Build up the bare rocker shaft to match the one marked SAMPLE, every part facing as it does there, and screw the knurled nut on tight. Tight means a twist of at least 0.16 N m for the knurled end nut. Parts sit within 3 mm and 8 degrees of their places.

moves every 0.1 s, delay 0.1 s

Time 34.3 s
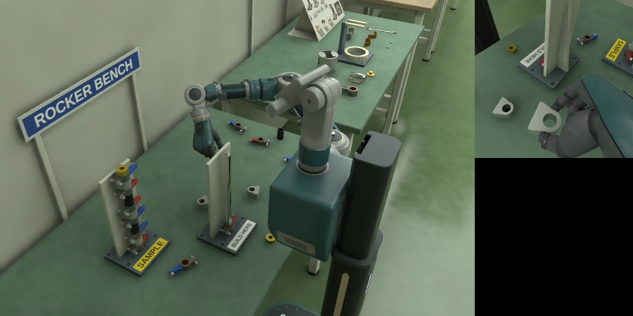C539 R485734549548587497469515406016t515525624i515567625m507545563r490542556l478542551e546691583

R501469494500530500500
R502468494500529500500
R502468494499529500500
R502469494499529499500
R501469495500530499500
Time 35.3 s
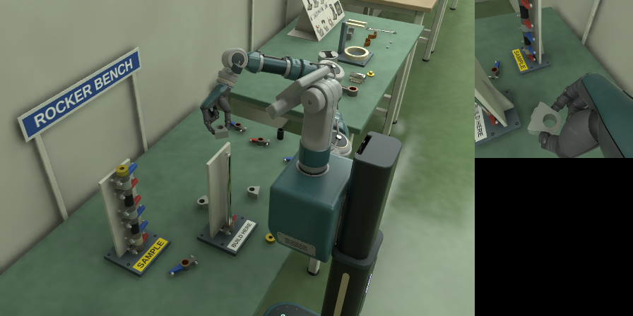C539 R484701543520587456402514483016t515525624i515567625m507545563r490542556l478542551e574682583

R498469498500530500500
R497469499500530499500
R497469499500530499500
R497469500500529500500
R496469500500529500500
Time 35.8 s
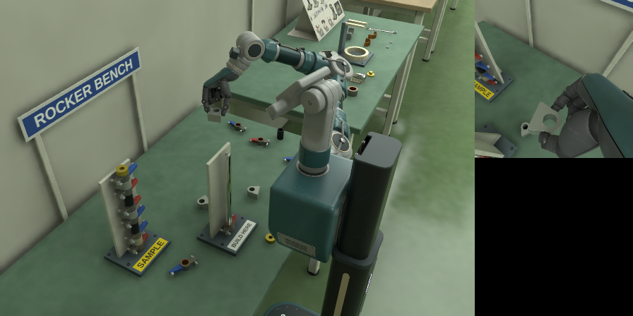C539 R481685544495587452408514536016t515525624i515567625m507545563r490542556l478542551e577676581

R495469501500529500500
R493468501500525500500
R493468502500520500500e489476494
R493473502500512499500
R495480502500506499500
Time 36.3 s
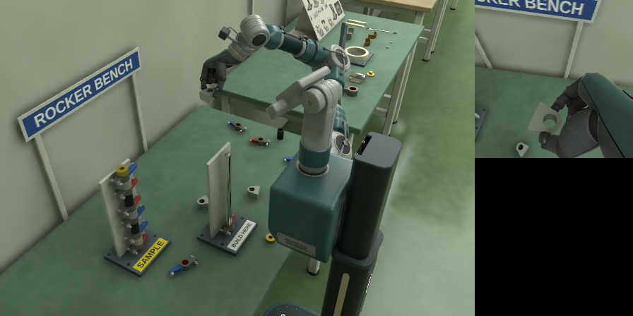C539 R477669545476587457429514569016t515525624i515567625m507545563r490542556l478542551e572665579

R497489501
hold
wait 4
R501500498
hold
R500500498
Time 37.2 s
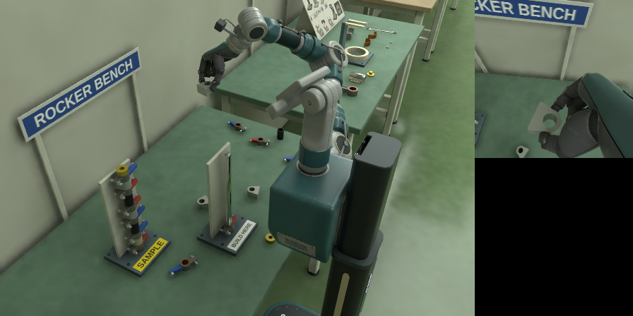C539 R476667546476587457430515570016t515525624i515567625m507545563r490542556l478542551e570663578

R500500498
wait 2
B497503500
B492509500
B486517500
B480524500
